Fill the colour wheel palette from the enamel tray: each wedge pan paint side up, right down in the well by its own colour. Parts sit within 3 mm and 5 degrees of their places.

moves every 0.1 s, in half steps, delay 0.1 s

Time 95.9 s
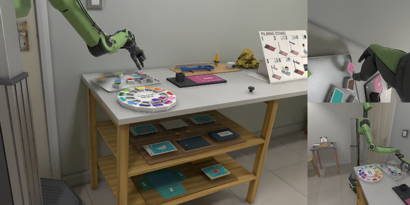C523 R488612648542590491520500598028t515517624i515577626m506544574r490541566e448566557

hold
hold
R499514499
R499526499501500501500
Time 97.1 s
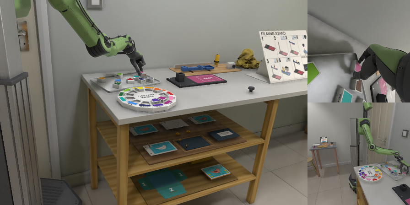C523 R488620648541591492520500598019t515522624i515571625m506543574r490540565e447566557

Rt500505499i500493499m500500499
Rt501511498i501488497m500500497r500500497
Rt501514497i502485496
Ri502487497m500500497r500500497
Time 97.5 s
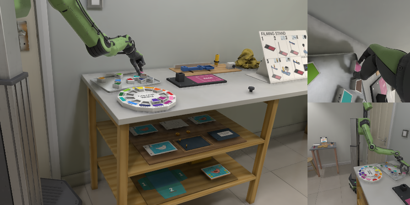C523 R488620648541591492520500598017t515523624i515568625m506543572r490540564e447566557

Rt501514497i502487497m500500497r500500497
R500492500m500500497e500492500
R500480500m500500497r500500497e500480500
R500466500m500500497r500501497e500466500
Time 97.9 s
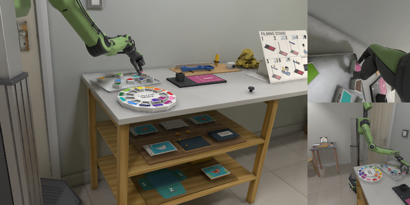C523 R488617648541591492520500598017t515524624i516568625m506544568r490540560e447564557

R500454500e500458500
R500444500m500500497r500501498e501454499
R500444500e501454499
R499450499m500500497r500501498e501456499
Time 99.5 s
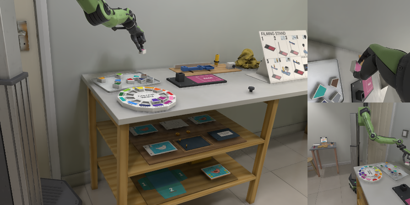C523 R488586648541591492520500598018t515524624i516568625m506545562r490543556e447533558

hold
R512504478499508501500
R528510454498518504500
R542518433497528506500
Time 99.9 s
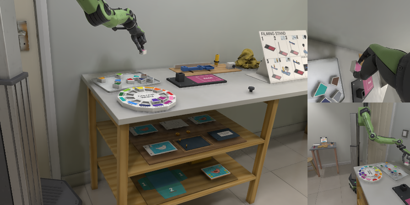C523 R491587644539591489526501597018t515524624i516568625m506545562r490543556e449533555

R548520422496534507500
R549522415496538507500
R546522415497538506500
R543522415496538504500
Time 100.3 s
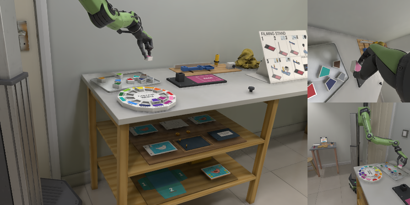C523 R502593624529593476553505585018t515524624i516568625m506545562r490543556e455533546

R542520416496538504500
R541520415496538501500
R538520415497538500500
R536520416496538498500
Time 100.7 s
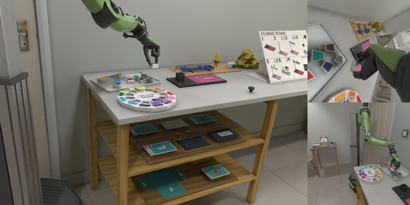C523 R509597608521592468572508569018t515524624i516568625m506545562r490543556e459531537

R534520416496538498500
R531520416497538497500
R528520416496536496500
R529520415496536496500
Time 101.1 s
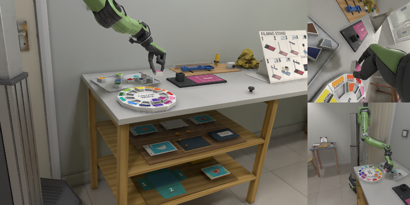C523 R515602590512591461588508547018t515524624i516568625m506545562r490543556e462530531

R528520416497538494500
R522520416496538493500
R521518417496536493500
R519516416496536490500
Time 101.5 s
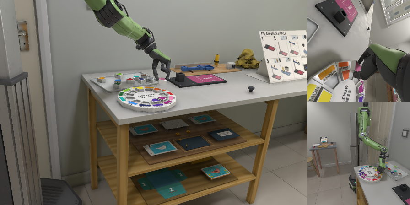C523 R520606572505590457598504521018t515524624i516568625m506545562r490543556e464529527

R516516418496536490500
R513514432496530493500
R507510452497520494500t502514497
R504504472499512496500
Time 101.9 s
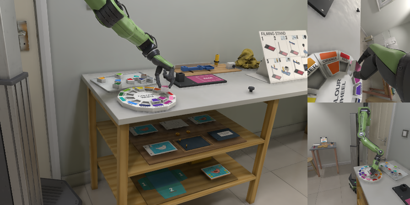C523 R523609558501589454600499499018t515524624i516568625m506545562r490543556e465528524

R502500484
R500498494499502499500
hold
hold
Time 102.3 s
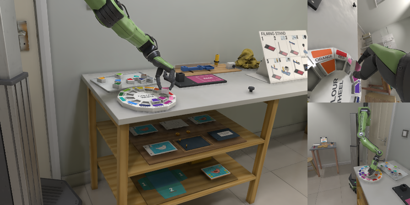C523 R523609555501589454600497496018t516524624i516568625m506545562r490543556e465528523

hold
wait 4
R499514501504498502500
R499526499506498503500
R497528497506498503500
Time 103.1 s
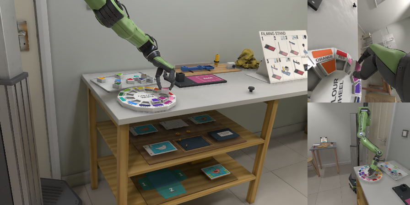C523 R523611556500589455600498497018t516524624i516568625m506545562r490543556e464529524

R500522497507498502500
R501518499
R500514497504500502500t501510498i501490498
R500510500t500503499i500497499
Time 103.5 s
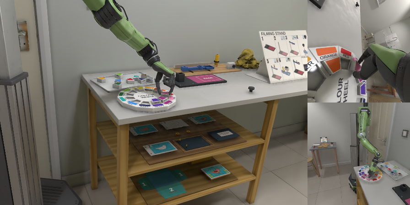C523 R523616555499591458600500498018t515524624i515568625m506545562r490543556e463530525

R499508501503500500500t501499500i501501500
Rt501498500i501502500
R499500501t500497500i500503500
Rt500496500i500504500
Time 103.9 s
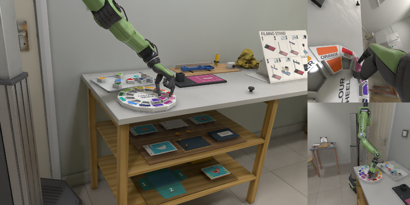C523 R523617555499592460600500498021t516522624i516571625m506545562r490543556e463530525

Rt500496500i500505500m500499505r500498505
Ri500504500m500498507r500497506
Rm500498507r500498508
R501494499499500499500m500500506r500500506
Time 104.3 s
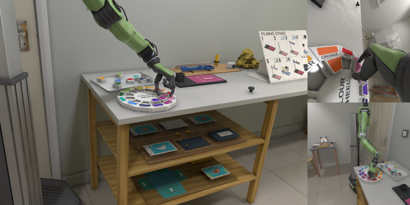C523 R523617555499592460600500498027t515518624i516576625m506544568r490540560e463530525

R500484500496500498500m500500505r500500504
R497476511496498498500
R489470529497492500500r500500501
R477472552501484501500
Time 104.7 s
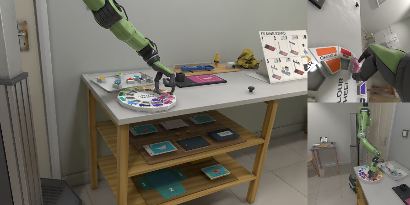C523 R522613558501591458600499500027t515518624i516576625m506543574r490540566e464529524

R464478575505476506500
R452486589510470510500
R445492593512468510500
R441498589512468510500
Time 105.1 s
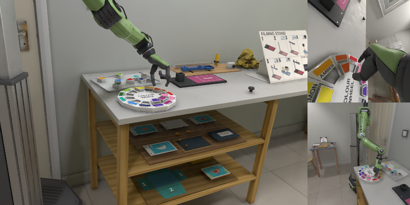C523 R513609575503593464598504521027t515518624i516576625m506543574r490540566e462531524

R438500586512468510500
R437500587514468509500
R435500583514468509500
R431500581514468509500
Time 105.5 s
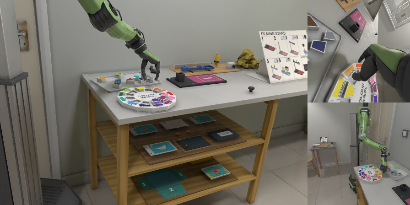C523 R502609591504596473591508541027t515518624i516576625m506543574r490540566e457534527

R430500580514468509500
R427500580515468508500
R427502577514468506500
R426502576514470506500
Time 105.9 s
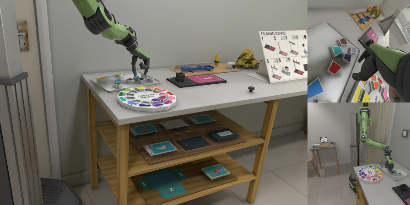C523 R487609608503599483578508562027t515518624i516576625m506543574r490540566e450538532

R424504574514470506500
R423504573515470505500
R420506570514470503500
R428510557511474503500
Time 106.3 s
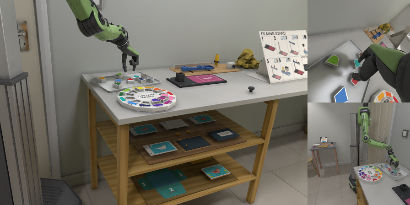C523 R471609624502600494562503579027t515518624i516576625m506543574r490540566e441542538

R442514541508482503500
R460514527507488502500
R477510513504494502500
R491504505
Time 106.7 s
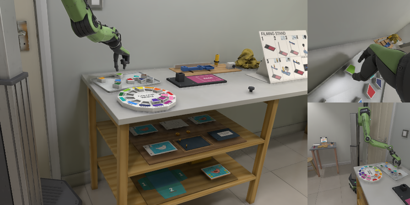C523 R460612633501600500551500586027t515518624i516576625m506543574r490540566e436543541

R496500501
hold
R499500499500500500500
hold
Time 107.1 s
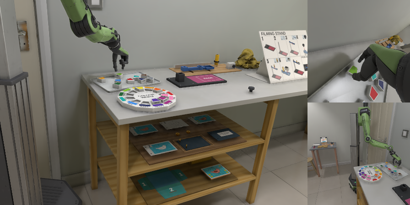C523 R459612633500600500551500586027t515518624i516576625m506543574r490540566e436543542

R500500500
R500502500
R500514500
R500526500501498501500
R500528500
R500524500
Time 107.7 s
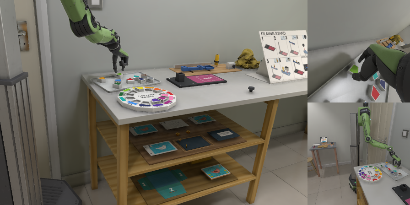C523 R459616633500600501551499586027t515518624i516576625m506543574r490540566e435543543

R500518500
R500512500
hold
hold
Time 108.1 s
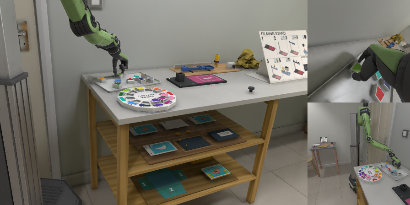C523 R459619633499600501550500587027t515518624i516576625m506543574r490540566e434543544

Rt499504500i499496500
Rt499511500i499489500
R500502500t500504500i500496500
Ri500498500
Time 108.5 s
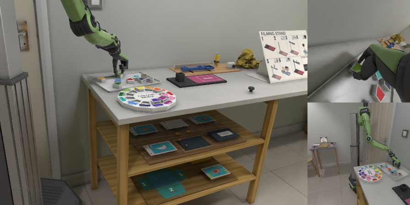C523 R459619633500600501550500587019t515523624i515571626m506543574r490540566e434543544

Rt501502500i501496499
R500500500t501508499i501490498m500500498r500500498
Rt501514497i502485496m500500497r500500497
Rm500500497
Rt501514497m500500497r500500497
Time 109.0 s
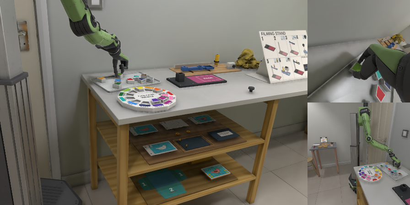C523 R459620633499600501550500587017t515524624i515568625m506544571r490540563e434543545

Rm500500497r500500497
Rm500500497
Rm500500497r500501497
hold
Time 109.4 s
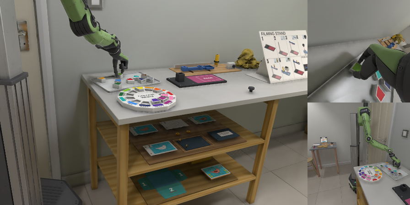C523 R460620633500600501550500587017t515524624i515568625m507544567r490541559e434543545

Rm500500497r500501497
hold
R500498500
R500490500m500501498r500501498
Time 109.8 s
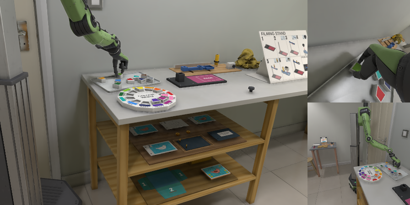C523 R460619633500600501550500586017t515524624i515568625m507544565r490542557e434543545

R500478500
R503464497500504500500
R507456490499508501500
R519458476497518503500
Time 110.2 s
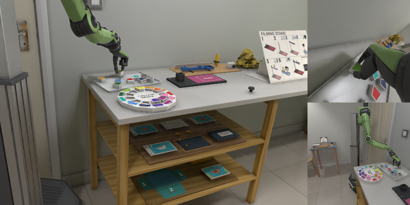C523 R460613632500600500553500585017t515524624i515568625m507545563r490543556e436543541

R531466463497528506500
R537480452497536508500
R537490446497538508500
R533496444496536507500
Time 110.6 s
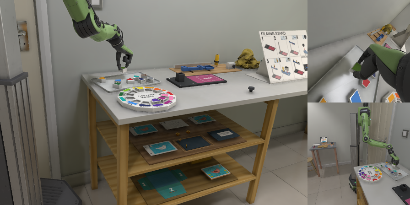C523 R467608623494600499571505570017t515524624i515568625m507545563r490543556e442542534

R530498444496536507500
R528498446497536506500
R530498444496536504500
R527498444496536504500
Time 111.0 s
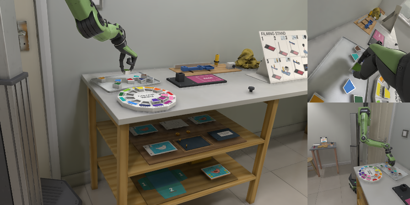C523 R474608611490599498587510548017t515524624i515568625m507545563r490543556e447540527

R526500446497536503500
R523500445496536501500
R521498444497536500500
R519498447497536500500
